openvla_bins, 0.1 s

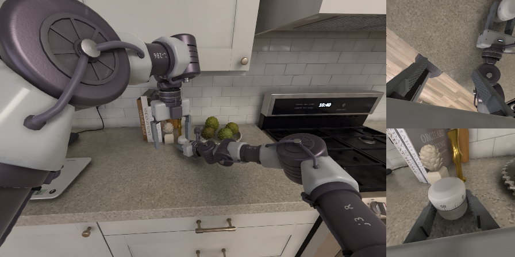R -52 81 771, -53 -6 84, 83 -25 51, 61. L -68 40 492, 0 90 44, 85 -23 48, 104. Camera 1359, 0 -90 -44

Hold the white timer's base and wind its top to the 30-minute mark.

129 126 135 128 128 128 125 128 128 128 128 128 128 255
